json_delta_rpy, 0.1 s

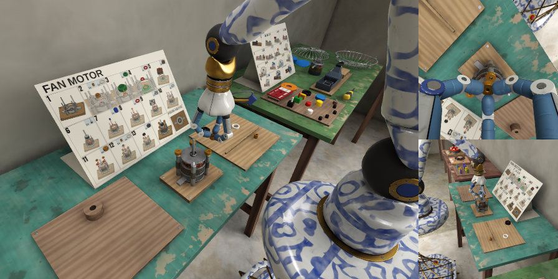R 434 91 151, 1 -1 -100, -48 88 -1, 13, tips 0 -15 132, 13 7 132, -12 7 132. Base. Camera 65 449 542, 58 -54 -62, -63 -77 8

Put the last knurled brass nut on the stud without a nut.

{"arm": {"position": {"x": -2.3, "y": 18.1, "z": -2.8}, "rotation": {"roll": 0.1, "pitch": -0.1, "yaw": -0.4}, "grip": 0.00}}
